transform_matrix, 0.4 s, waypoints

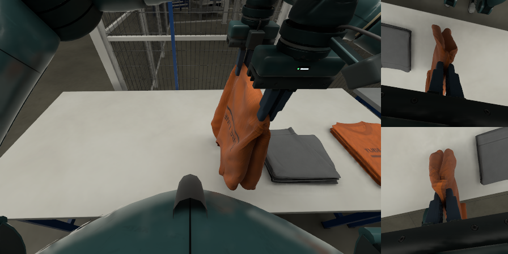R 529 -153 1206, 0 1 -100, -1 -100 -1, 8. L 324 -152 1221, 0 0 -100, 1 100 0, 6. Base. Head 0 48. Camera 108 -1 1423, 67 0 -74, 0 -100 0
right matrix: 1.000 -0.011 0.004 0.529 -0.011 -1.000 0.008 -0.153 0.004 -0.008 -1.000 1.206; gripper: 0.008
left matrix: -1.000 0.011 0.005 0.324 0.011 1.000 0.003 -0.152 -0.005 0.003 -1.000 1.221; gripper: 0.006
base: 0.000 0.000 0.000
head: -0.002 0.839

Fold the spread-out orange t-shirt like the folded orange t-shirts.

right matrix: 1.000 -0.010 0.005 0.528 -0.010 -1.000 0.007 -0.152 0.004 -0.007 -1.000 1.207; gripper: 0.006
left matrix: -1.000 0.009 0.005 0.324 0.009 1.000 0.002 -0.152 -0.005 0.002 -1.000 1.221; gripper: 0.004
base: 0.002 0.034 0.000
head: -0.003 0.839
